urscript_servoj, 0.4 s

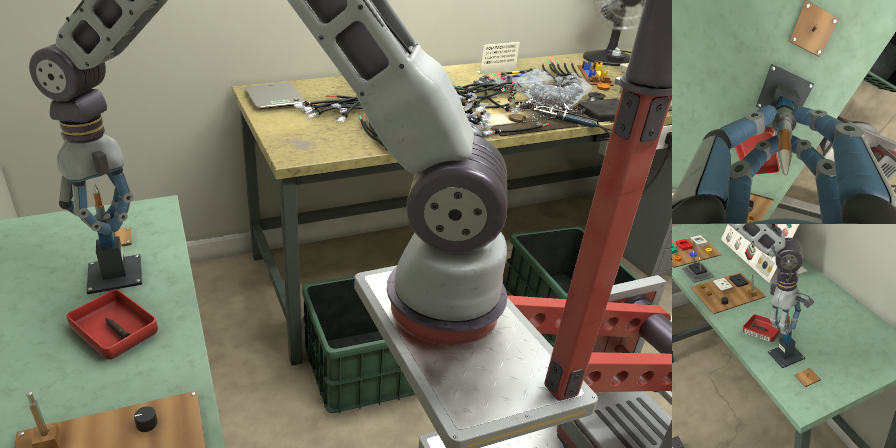R joints 32 31 100 0 48 123, 773 -299 119, 0 0 -100, -91 -42 0, 16, tips 21 -15 144, 18 17 146, -18 5 147, -18 -6 146. Torso joints 367. Camera 665 598 613, -27 -81 -52, -95 31 0
servoj([0.5609, 0.5418, 1.7527, 0.0006, 0.8458, 2.1419])
rq_move(223)
set_thumb([0.021, -0.015, 0.144])
set_index([0.018, 0.017, 0.146])
set_middle([-0.018, 0.005, 0.147])
set_ring([-0.018, -0.006, 0.146])
set_torso([0.367])

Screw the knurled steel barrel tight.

servoj([0.5592, 0.5194, 1.7582, 0.0073, 0.8635, 2.1335])
rq_move(217)
set_thumb([0.020, -0.016, 0.144])
set_index([0.018, 0.020, 0.144])
set_middle([-0.018, 0.007, 0.145])
set_ring([-0.018, -0.008, 0.145])
